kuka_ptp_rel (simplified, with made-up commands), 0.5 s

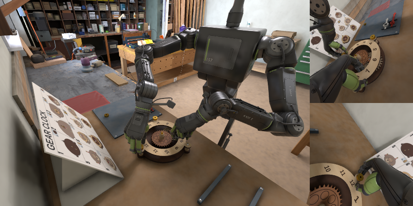R joints 79 19 -93 69 59 -50 41, 630 -41 909, -1 -1 -100, 94 35 -1, 31, tips 15 24 124, 24 70 125, 7 70 125, -10 40 64, -22 40 58. L joints 36 27 -45 107 46 -73 0, 466 47 896, 2 -1 -100, -63 78 -2, 26, tips 16 -27 124, 24 -67 125, 7 -68 125, -10 -43 56, -22 -42 51. Torso joints 462. Base. Camera 886 252 1362, -63 -55 -54, -67 75 2

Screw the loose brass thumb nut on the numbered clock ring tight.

R: PTP_REL {A1 -3.69, A2 -2.58, A3 10.60, A4 -16.10, A5 33.07, A6 -2.12, A7 -66.79}
R: GRIP(25.1)
R: SET_thumb({thumb_x 0.5, thumb_y 3.8, thumb_z -0.1})
R: SET_index({index_x 0.0, index_y -2.9, index_z -0.5})
R: SET_middle({middle_x 0.0, middle_y -3.6, middle_z -0.5})
R: SET_ring({ring_x 0.1, ring_y -0.1, ring_z 2.2})
R: SET_little({little_x 0.1, little_y -1.0, little_z 0.9})
L: PTP_REL {A1 0.03, A2 0.00, A3 0.01, A4 0.05, A5 0.01, A6 -0.06, A7 0.04}
L: GRIP(10.9)
